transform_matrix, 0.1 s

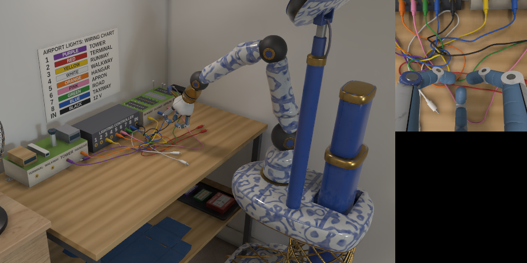R 533 71 89, 49 0 -87, -45 -86 -26, 19, tips 0 -18 133, 15 9 132, -15 9 133. Base. Camera -515 1457 960, 49 -74 -46, -82 -57 4
matrix: 0.745 -0.449 0.493 0.533 -0.516 -0.856 0.001 0.071 0.422 -0.255 -0.870 0.089; gripper: 0.019; thumb: 0.000 -0.018 0.133; index: 0.015 0.009 0.132; middle: -0.015 0.009 0.133
base: 0.000 0.000 0.000

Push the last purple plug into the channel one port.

matrix: 0.745 -0.449 0.493 0.533 -0.517 -0.856 0.002 0.071 0.421 -0.256 -0.870 0.089; index: 0.016 0.009 0.132; middle: -0.015 0.008 0.133
base: 0.000 0.005 0.000
